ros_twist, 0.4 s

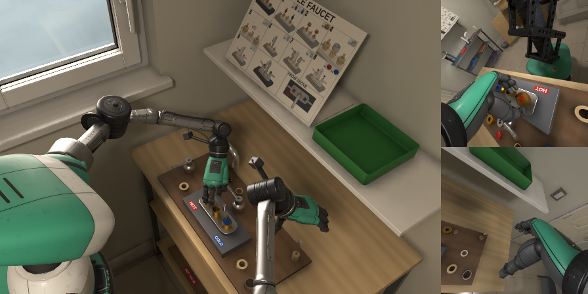R 570 27 327, 0 0 -100, 100 0 0, 96, tips 15 -12 123, 21 106 124, 4 106 125, -13 107 122, -28 104 102. L 449 344 105, 0 0 -100, 44 90 0, 42, tips 18 -18 124, 24 -76 125, 5 -74 126, -10 -42 58, -22 -41 52. Base. Camera 195 -479 1237, 22 65 -73, 95 -31 2

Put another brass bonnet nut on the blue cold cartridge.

right_twist: {linear: {x: 0.000, y: 0.000, z: 0.000}, angular: {x: 0.00, y: 0.00, z: 0.00}}
right_gripper: {position: 0.096}
right_thumb: {thumb_x: 0.000, thumb_y: 0.000, thumb_z: 0.000}
right_index: {index_x: 0.000, index_y: 0.000, index_z: 0.000}
right_middle: {middle_x: 0.000, middle_y: 0.000, middle_z: 0.000}
right_ring: {ring_x: 0.000, ring_y: 0.000, ring_z: 0.000}
right_little: {little_x: 0.000, little_y: 0.000, little_z: 0.000}
left_twist: {linear: {x: 0.101, y: -0.064, z: 0.016}, angular: {x: 0.00, y: -0.01, z: 1.16}}
left_gripper: {position: 0.042}
left_thumb: {thumb_x: -0.002, thumb_y: -0.004, thumb_z: 0.000}
left_index: {index_x: -0.002, index_y: 0.003, index_z: 0.000}
left_middle: {middle_x: 0.000, middle_y: 0.000, middle_z: 0.000}
left_ring: {ring_x: 0.000, ring_y: 0.001, ring_z: 0.011}
left_little: {little_x: 0.000, little_y: 0.001, little_z: 0.008}
cmd_vel: {linear: {x: 0.000, y: 0.000}, angular: {z: 0.000}}
